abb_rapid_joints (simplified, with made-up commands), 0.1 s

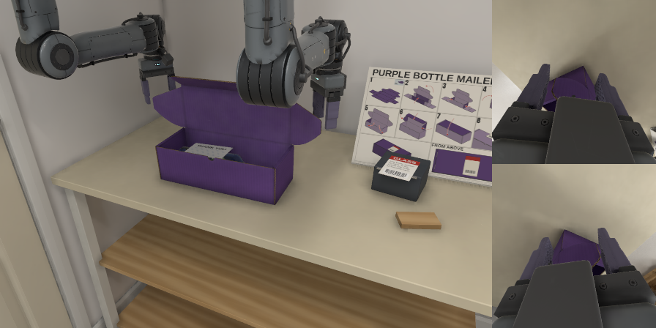R joints -5 1 -1 101 5 -95 47, 401 -249 197, 0 -1 -100, -77 -63 1, 70. L joints -6 3 -4 101 28 -96 29, 390 273 197, -1 0 -100, 80 -60 -1, 70. Torso joints 762. Base. Camera -515 -485 567, 78 40 -47, 44 -90 -3
T_ROB_R: MoveAbsJ [-5.3,1.0,-1.5,100.5,4.9,-95.4,47.4], v10, fine, tool0;
T_ROB_R: g_MoveTo 69.6;
T_ROB_L: MoveAbsJ [-6.0,3.3,-4.1,101.1,28.2,-95.9,29.2], v10, fine, tool0;
T_ROB_L: g_MoveTo 69.9;
Set_torso [761.9];
Set_base [0.0,0.0,0.0];

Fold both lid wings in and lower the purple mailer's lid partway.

T_ROB_R: MoveAbsJ [-5.6,0.4,0.3,100.8,5.7,-95.2,47.5], v80, fine, tool0;
T_ROB_R: g_MoveTo 29.6;
T_ROB_L: MoveAbsJ [-6.1,3.3,-3.1,101.2,28.9,-95.9,29.9], v40, fine, tool0;
T_ROB_L: g_MoveTo 29.9;
Set_base [0.1,0.1,0.0];
